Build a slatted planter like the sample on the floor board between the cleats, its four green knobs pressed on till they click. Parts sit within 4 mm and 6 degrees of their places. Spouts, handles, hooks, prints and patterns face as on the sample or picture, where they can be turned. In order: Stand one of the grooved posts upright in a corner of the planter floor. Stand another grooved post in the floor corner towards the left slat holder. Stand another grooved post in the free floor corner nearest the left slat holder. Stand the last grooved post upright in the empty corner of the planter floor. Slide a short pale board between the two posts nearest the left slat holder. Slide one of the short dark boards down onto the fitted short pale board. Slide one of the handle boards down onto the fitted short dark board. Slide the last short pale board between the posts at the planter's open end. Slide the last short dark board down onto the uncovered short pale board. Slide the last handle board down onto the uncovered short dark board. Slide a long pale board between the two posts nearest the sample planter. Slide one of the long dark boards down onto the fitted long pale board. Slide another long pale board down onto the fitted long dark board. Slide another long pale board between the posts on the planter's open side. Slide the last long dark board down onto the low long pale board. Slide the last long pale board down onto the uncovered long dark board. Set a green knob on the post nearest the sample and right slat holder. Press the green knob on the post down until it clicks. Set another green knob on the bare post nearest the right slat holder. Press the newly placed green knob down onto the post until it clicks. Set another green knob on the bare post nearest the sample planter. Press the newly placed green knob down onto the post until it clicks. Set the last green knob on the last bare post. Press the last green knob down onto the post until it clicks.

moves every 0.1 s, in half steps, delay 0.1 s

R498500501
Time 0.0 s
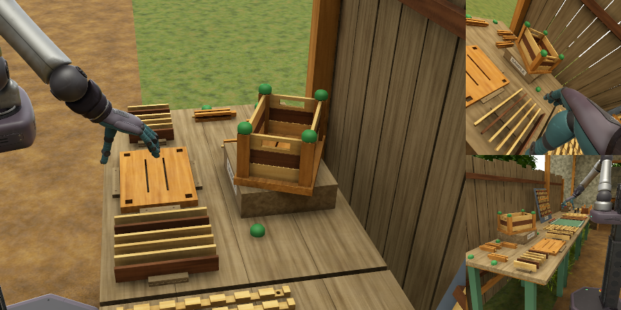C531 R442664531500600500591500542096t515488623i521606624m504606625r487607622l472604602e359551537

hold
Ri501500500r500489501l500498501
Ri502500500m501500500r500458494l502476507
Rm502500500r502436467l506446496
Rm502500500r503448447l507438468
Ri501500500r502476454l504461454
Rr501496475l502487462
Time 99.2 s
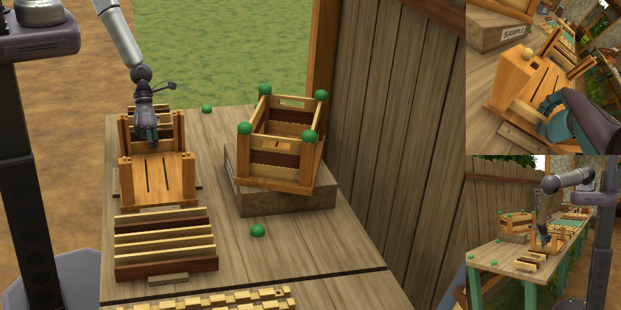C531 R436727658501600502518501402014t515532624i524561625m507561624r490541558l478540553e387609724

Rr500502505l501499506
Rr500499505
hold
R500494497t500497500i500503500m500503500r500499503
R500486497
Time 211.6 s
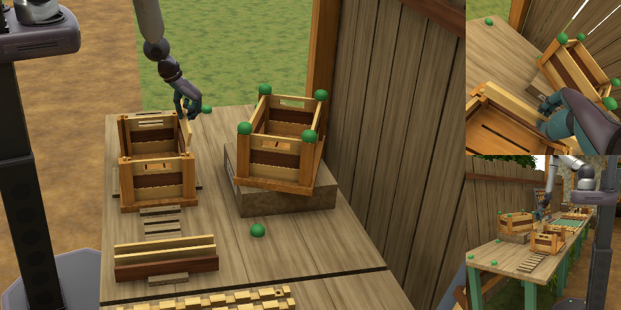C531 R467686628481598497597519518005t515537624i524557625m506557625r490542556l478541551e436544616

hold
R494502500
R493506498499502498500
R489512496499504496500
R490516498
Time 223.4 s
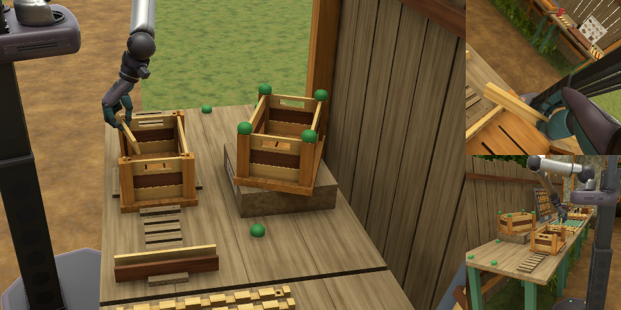C531 R422684611518598504407518468005t514537624i524556626m506558625r490542556l478542551e437574690

R471514558504526499500
R481508536503516500500
R490504516503508500500
hold
hold
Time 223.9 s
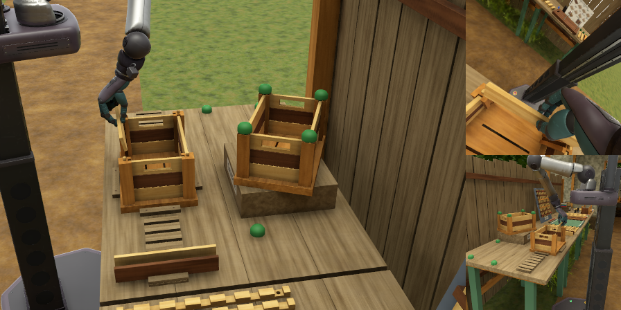C531 R418686619519598504404519481005t514537624i524556626m506558625r490542556l478542551e435573692

hold
R497498497
hold
R500502497500502500500
R506504498498504501500t503519493m500490495r499501500
R509510498500506503500
R509512495500508503500
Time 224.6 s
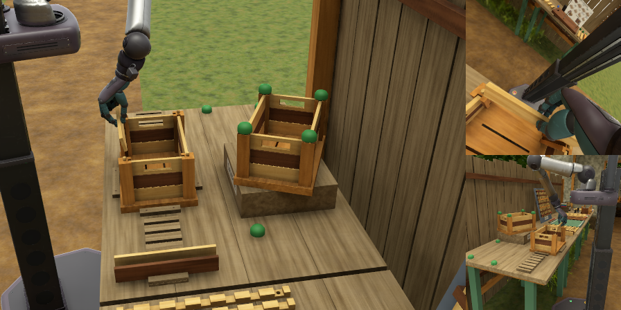C531 R419687619518598503403519482005t514537624i524556626m506557625r490542556l478542551e435574692

R505516490
R499516487
R497516484
R497514487
hold
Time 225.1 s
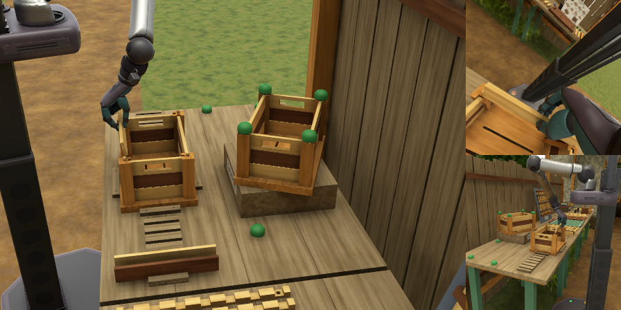C531 R420690617517598503403518485005t514537624i524556626m507557625r490543556l478542551e438577689

hold
R497500503
R494500508
R492506509
R492512507500500503500
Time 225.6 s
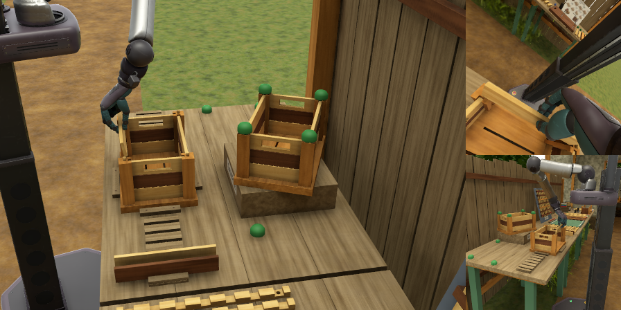C531 R419691618517598503403518485005t514537624i524556626m507558625r490543556l478542551e437577689

R501516504499500514500
R508518503495500525500e492554521
R511514501495500531500
R511510501494500529500
hold
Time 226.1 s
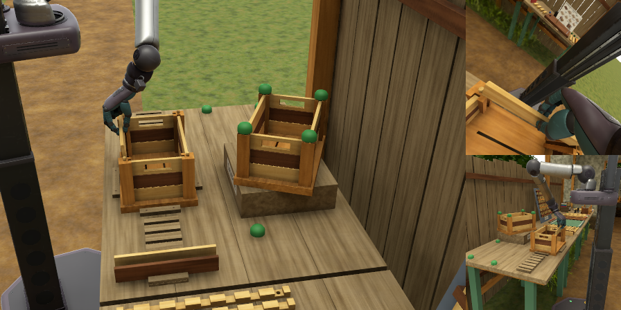C531 R420694619505600500401505485005t515537624i524556626m507557625r490543556l478542551e436586692

hold
R499500498500500503500
R499500498
Rt504520493
hold
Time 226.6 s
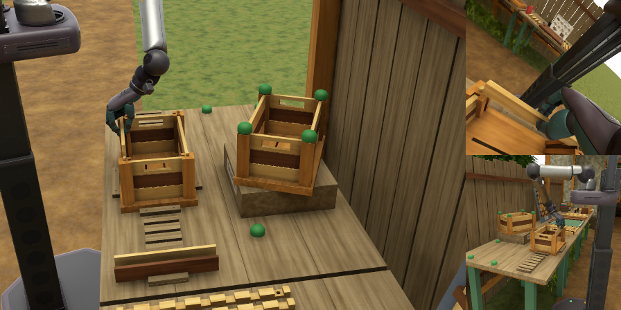C531 R420695619498600499401498485005t514537624i524556626m507557625r490543556l478542551e436588693

hold
hold
R500502497
hold
hold
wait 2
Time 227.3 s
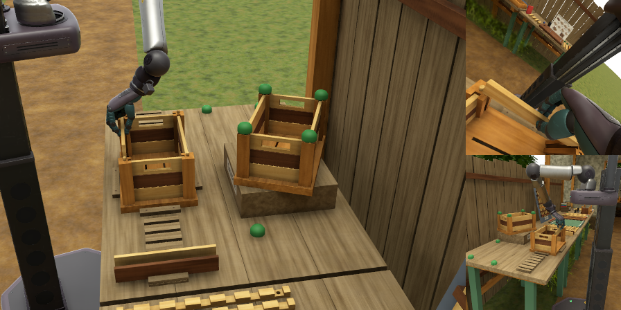C531 R420695619498600499401498485005t515537625i524556626m507557625r490543556l478542551e436588693

R499494496
R499488496
R499478498
R499470498
R497464500
R497462497
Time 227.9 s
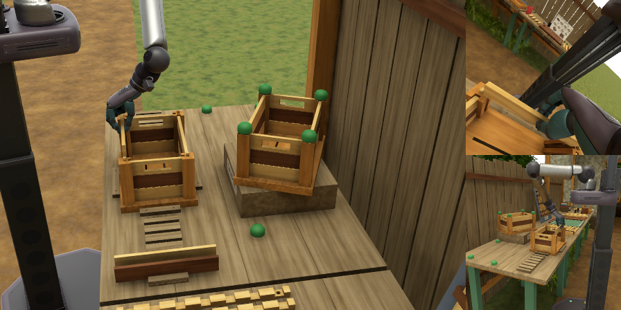C531 R420691618499600499401498485005t515537625i524556626m507557625r490543556l478542551e436585693

R499466498
R499474498
hold
hold
hold
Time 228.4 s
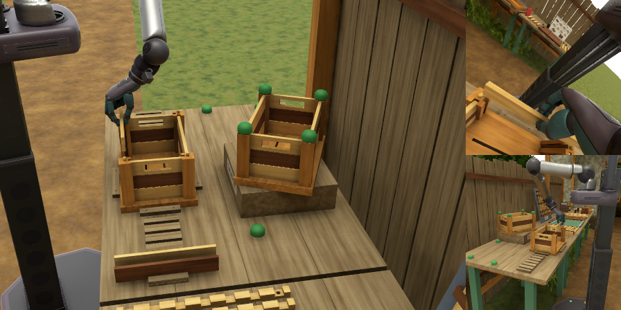C531 R420686619498600499401498485005t515537625i524556626m507557625r490543556l478542551e435581694

hold
R499500498502500493500
R497502500507502486500
R494506502510502475500
R491510502512502471500
R491512502509502474500e512472474
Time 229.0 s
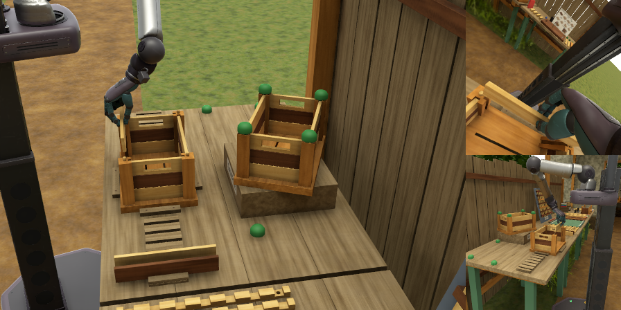C531 R420687619509600504401510486005t515537625i524556626m507557625r490543556l478542551e436576691

R490514498505502482500t505521492m499490495e511488479
R490516498e510502484
R492518497502500496500e509508489
R492518497e506518495
R493518498500500503500e505522496
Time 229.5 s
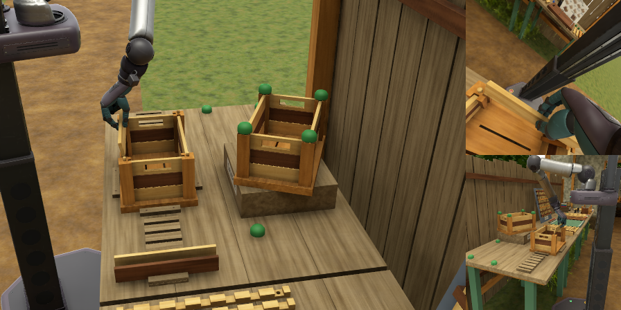C531 R419690619517598506403518487005t515537625i524556626m507557625r490543556l478542551e438576688

R500518500499500514500e501532507
R508516501497500527500e498544515
R514514501495500531500
R514514501495500528500
hold
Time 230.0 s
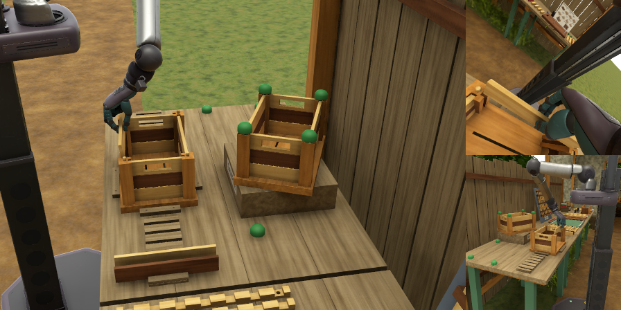C531 R420693619503600504401503487005t516537625i524556625m507556624r490543556l478542551e438583690

R504510499498500510500
Rt502521491i498490496m499492496
hold
hold
hold
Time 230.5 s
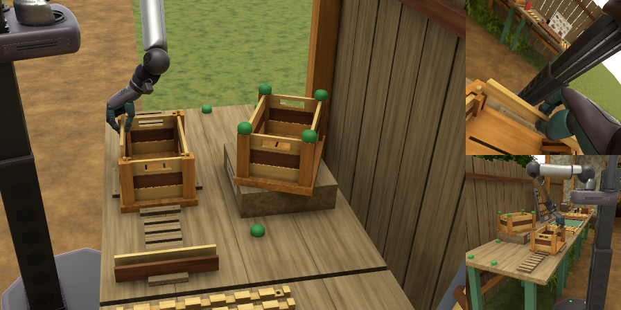C531 R420693619498600503401499487005t516537624i524556625m507556624r490543556l478542551e438585691

R499502498
R499496498
R499490498
R499488498
R499488498
hold
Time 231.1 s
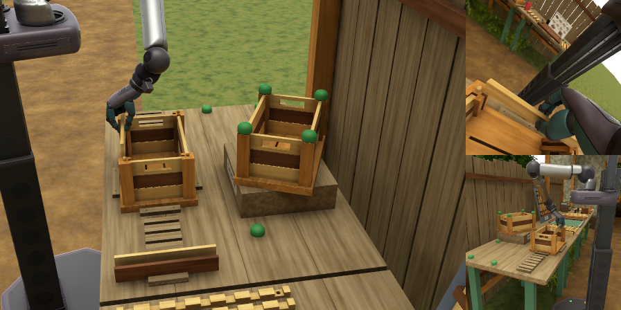C531 R420692619498600503401499487005t516537624i524556625m507557624r490543556l478542551e437584691

hold
hold
hold
R496496498503498492500
R496492498504498483500
R493490498507496475500
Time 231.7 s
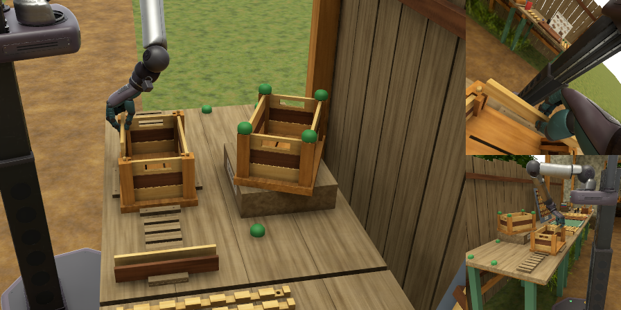C531 R420691619502600504401502486005t516537624i524556625m507557624r490543556l478542551e438582690

R492492499508496469500
R490500498506498476500
R489508496t501521492m499492497
R489514496
R492518497500500500500
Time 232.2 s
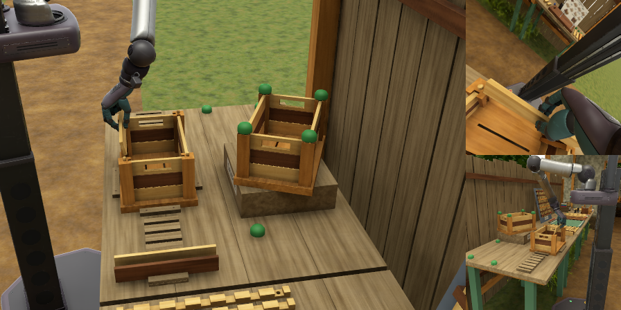C531 R419691620516598508403517485005t515537624i524556625m507557625r490543556l478542551e439576687

R499518498498500513500e498538513
R507518499497500524500e494554521
R511514501495500531500e491560524
R511510501494500529500e495546515
R507506499e497530508
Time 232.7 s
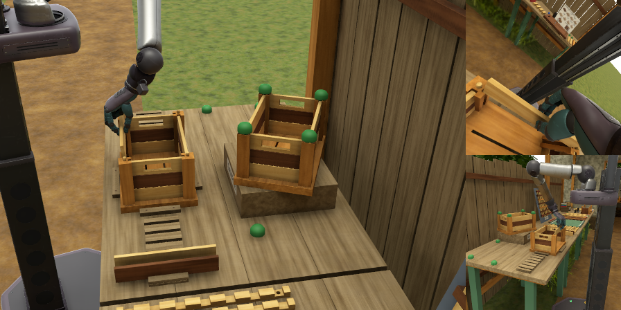C531 R420695620501600505401502485005t515537624i524556625m507557625r490543556l478542551e438585690

Re498516504
hold
hold
hold
R499508498
R499518498
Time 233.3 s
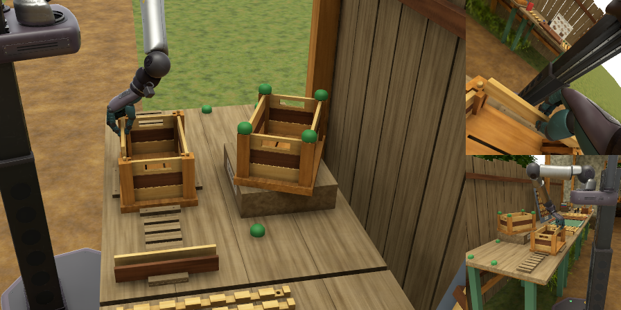C531 R420695620497600504401498485005t515537624i524556625m507557625r490543556l478542551e438587690

R499536498501500502500
R499552498
R499566498503500503500
R499574498
R497578497
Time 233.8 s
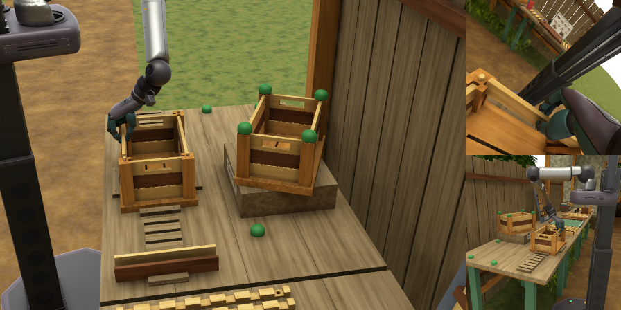C531 R420704620496600505401497485005t515537624i524556625m507557625r490543556l478542551e440595687

R497580497501500502500
R499580498
R499578498503500503500e502564477
R499570498e498558480
R499560498e497550484
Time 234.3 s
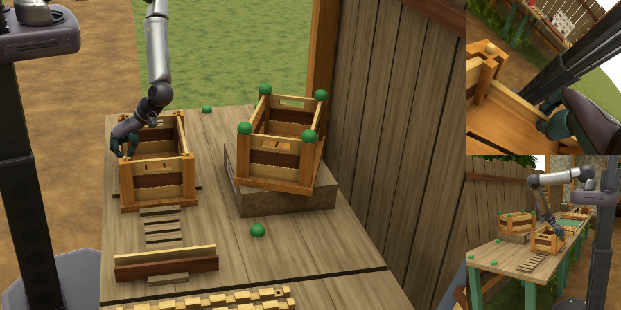C531 R420721619494600506401495485005t515537624i524556625m507557625r490543556l478542551e441608682

R499544498e498536486
R499530498t500516494i498493497m499494497e498524491
R499516498t500506498i499497499m500498499e499512496
Rt500499500i500501500m500501500e499506498
Rt500497500i500503500m500503500
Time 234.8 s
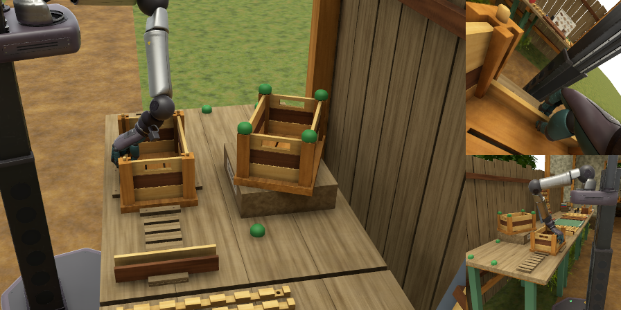C531 R420729619494600506401495485006t515536624i524557625m507557625r490543556l478542551e441613680

Rt500496500i500504500m500504500
hold
Ri500503500m500501500r500499502l500499501
Rl500498504
Rm500500501r500498506l500499503
